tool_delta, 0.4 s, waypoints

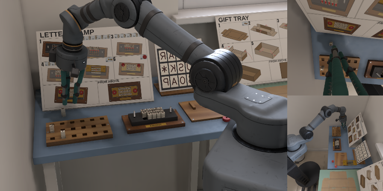R -271 582 1220, -18 98 13, 52 -2 85, 26. Base. Camera 658, -1 43 91, 100 2 0

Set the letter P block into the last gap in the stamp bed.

R519494522499503498500 B500500500
